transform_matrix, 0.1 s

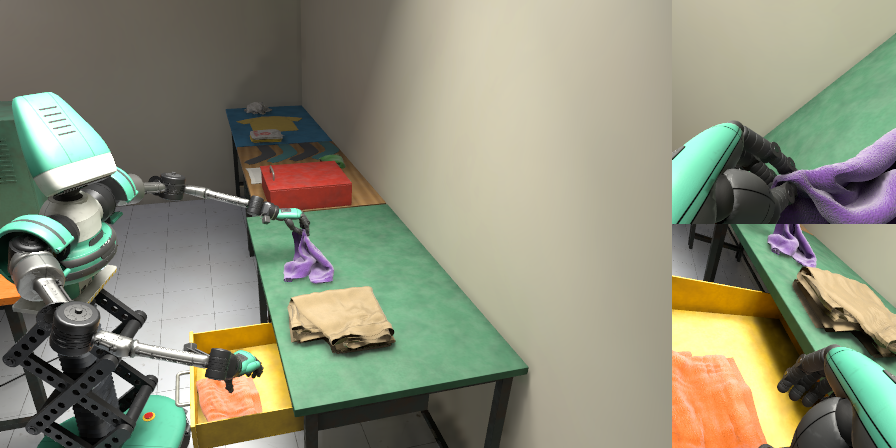R 560 -250 826, -11 20 -97, 40 91 14, 52, tips 15 13 124, 21 80 125, 4 80 125, -13 81 122, -28 83 109. L 661 486 913, 42 13 -90, -86 -24 -44, 0, tips 17 -49 121, 25 -60 127, 3 -54 125, -12 -49 122, -27 -51 109. Base. Camera 875 -1353 1841, -4 90 -43, 100 5 1
right matrix: -0.911 0.396 -0.114 0.560 0.370 0.908 0.197 -0.250 0.182 0.137 -0.974 0.826; gripper: 0.052; thumb: 0.015 0.013 0.124; index: 0.021 0.080 0.125; middle: 0.004 0.080 0.125; ring: -0.013 0.081 0.122; little: -0.028 0.083 0.109
left matrix: 0.277 -0.862 0.423 0.661 -0.961 -0.244 0.132 0.486 -0.010 -0.443 -0.896 0.913; gripper: 0.000; thumb: 0.017 -0.049 0.121; index: 0.025 -0.060 0.127; middle: 0.003 -0.054 0.125; ring: -0.012 -0.049 0.122; little: -0.027 -0.051 0.109
base: 0.000 0.000 0.000

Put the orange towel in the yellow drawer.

right middle: 0.004 0.081 0.125; little: -0.028 0.082 0.109
left matrix: 0.286 -0.855 0.433 0.657 -0.958 -0.251 0.136 0.507 -0.008 -0.454 -0.891 0.894; thumb: 0.020 -0.073 0.106; index: 0.020 -0.035 0.116; middle: 0.004 -0.044 0.120
